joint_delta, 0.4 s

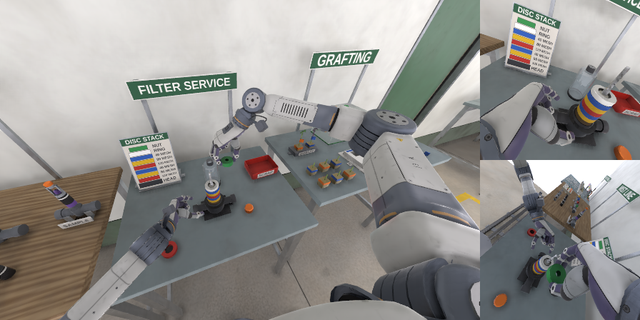R joints 94 45 -89 90 118 -66 -45, 558 -132 272, 0 0 -100, 7 100 0, 35, tips 16 21 124, 23 71 125, 6 71 125, -10 43 56, -22 42 51. L joints 21 33 -51 114 1 -46 108, 531 15 97, 27 -77 -58, -94 -33 0, 50, tips 15 -2 124, 15 -92 125, 6 -43 74, -10 -40 66, -22 -39 59. Torso joints 729. Base. Camera 130 -30 649, 71 -26 -65, -34 -94 0

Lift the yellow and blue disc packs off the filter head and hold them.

R513623478568439557628485t501519496i499491498m499490497r500500500l501499501 L499492498493493503501500t500500500i500500500m500500501r500500500l500500500
